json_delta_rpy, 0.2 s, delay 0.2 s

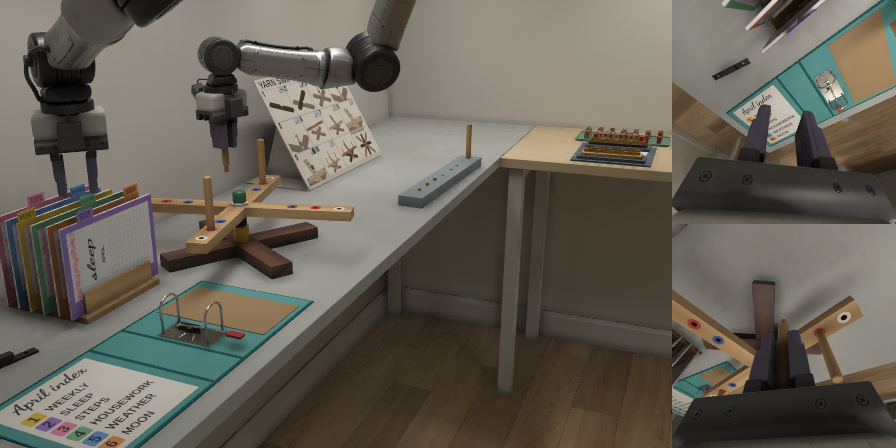R 427 -61 188, 0 0 -100, -28 -96 0, 13. L 330 447 240, 0 0 -100, -73 -69 0, 30. Base. Camera -456 1215 518, 42 -85 -32, -90 -44 -2

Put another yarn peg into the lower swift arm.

{"right": {"position": {"x": 13.6, "y": 45.5, "z": 1.7}, "rotation": {"roll": 0.0, "pitch": -0.3, "yaw": 5.1}, "grip": 0.00}}
